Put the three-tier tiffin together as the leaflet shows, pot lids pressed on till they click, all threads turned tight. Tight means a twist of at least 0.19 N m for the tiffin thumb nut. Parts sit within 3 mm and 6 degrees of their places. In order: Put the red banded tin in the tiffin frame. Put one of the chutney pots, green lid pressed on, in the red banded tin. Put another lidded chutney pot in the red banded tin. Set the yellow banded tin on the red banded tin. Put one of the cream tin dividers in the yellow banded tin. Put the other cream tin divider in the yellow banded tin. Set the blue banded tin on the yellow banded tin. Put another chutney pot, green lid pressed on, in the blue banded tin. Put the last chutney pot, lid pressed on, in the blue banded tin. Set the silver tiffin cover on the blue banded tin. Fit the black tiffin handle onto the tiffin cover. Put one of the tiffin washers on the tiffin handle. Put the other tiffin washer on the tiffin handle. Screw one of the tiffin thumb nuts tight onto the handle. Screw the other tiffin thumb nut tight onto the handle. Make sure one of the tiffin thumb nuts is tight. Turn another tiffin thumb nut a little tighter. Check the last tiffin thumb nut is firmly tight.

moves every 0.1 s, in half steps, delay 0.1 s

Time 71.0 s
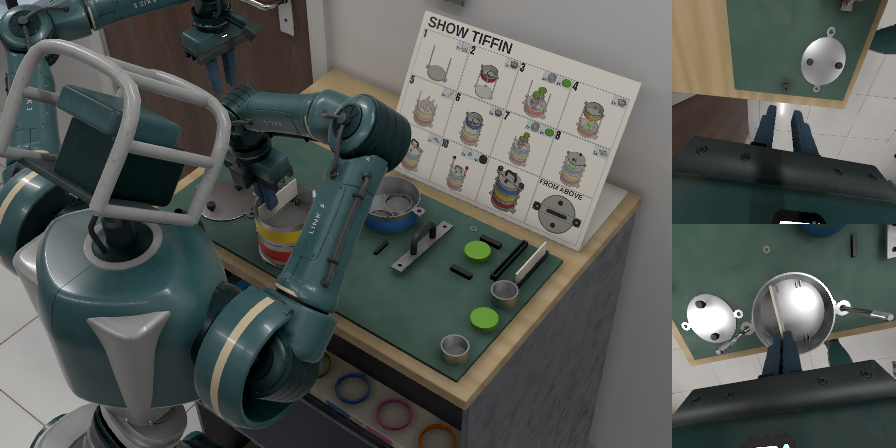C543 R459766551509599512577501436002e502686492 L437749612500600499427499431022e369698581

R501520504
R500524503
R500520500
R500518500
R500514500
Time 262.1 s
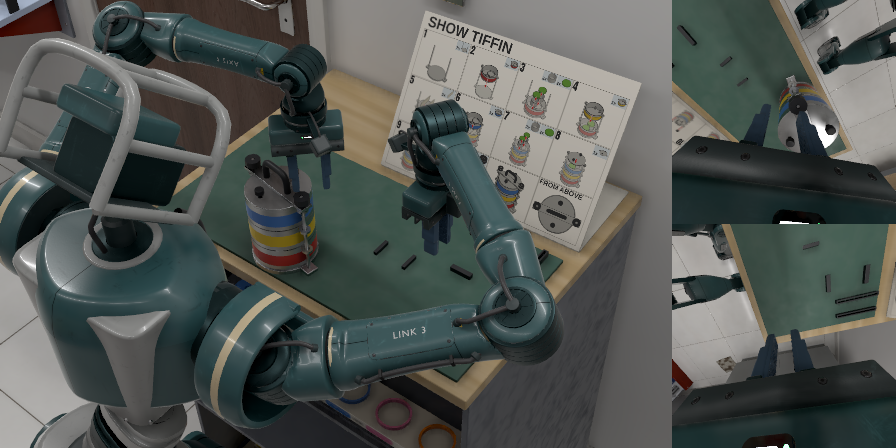C543 R524748504500600501564500577020e543710433 L477749540499600499402499483037e410694573

L487502488500464500500
L487502488500464500500
L487502490500464500500
L493506495500466500500
L499508498500470500500e495488494
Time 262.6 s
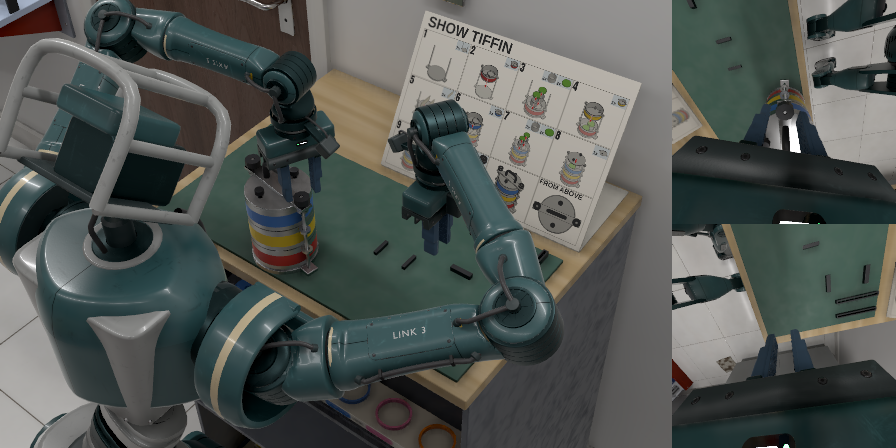C543 R524748504500600501564500577020e543710433 L474750538499600500413499451037e407691572

L500510500500472500500
L499510498500474500500
L500514500500482500500
L500516500500492500500
L500512500
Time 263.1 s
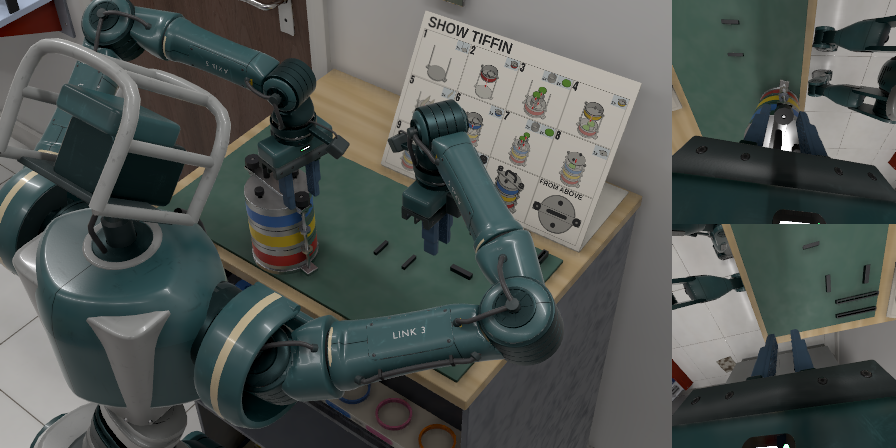C543 R524748504500600501564500577020e543710433 L474754537499600500422499437037e407690571

hold
L500500500
L500500500500500500477
hold
hold
hold
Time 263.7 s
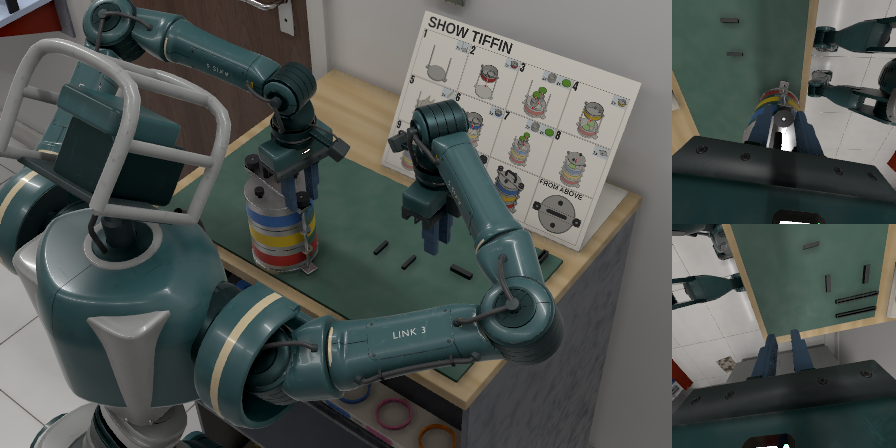C543 R524748504500600501564500577020e543710433 L474754538499600500422499437026e408690571

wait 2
L500502500
L500504500500502500500
L500506500500514500500
L500506500500526500500
L500506500500530500500
